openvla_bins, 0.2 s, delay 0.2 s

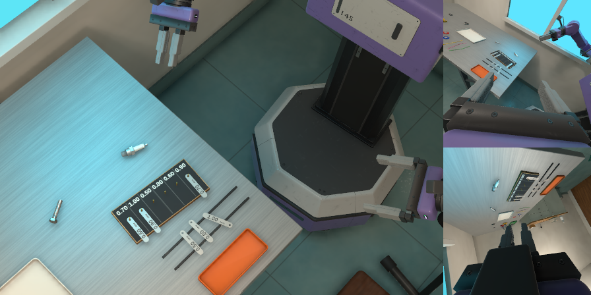R -122 -196 1645, -20 96 19, 94 24 -25, 19. L 308 73 1464, -86 -14 48, 31 -90 29, 94. Camera 1654, 5 -42 -90

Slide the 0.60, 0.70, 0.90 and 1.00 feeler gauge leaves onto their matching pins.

117 162 121 124 177 150 52 128 128 128 128 128 128 255
